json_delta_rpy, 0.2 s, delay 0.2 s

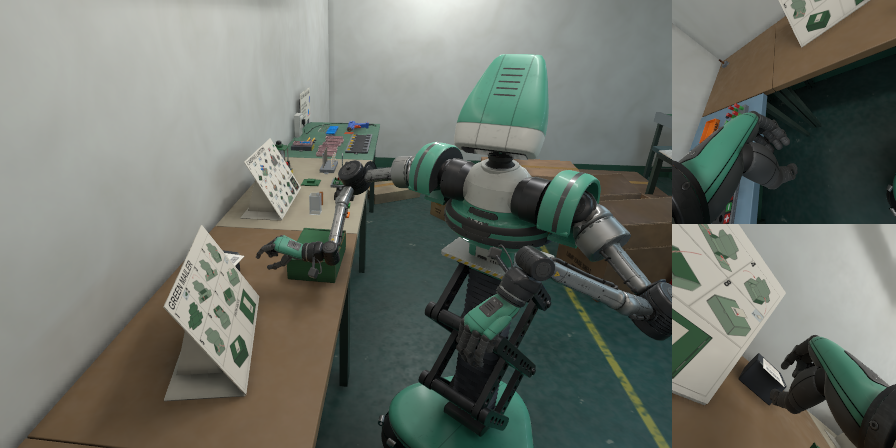R 485 -525 106, 37 -68 -63, 46 -45 76, 21, tips 15 22 125, 15 72 126, 6 44 74, -10 40 66, -21 39 59. L 463 224 184, -10 4 -99, -89 44 11, 31, tips 15 -24 124, 21 -69 125, 4 -70 125, -13 -70 121, -28 -72 109. Base. Camera 1203 575 824, -62 -66 -41, -73 69 0

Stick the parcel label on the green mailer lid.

{"right": {"position": {"x": 0.6, "y": -13.9, "z": -4.4}, "rotation": {"roll": -1.1, "pitch": -3.1, "yaw": -3.4}}}
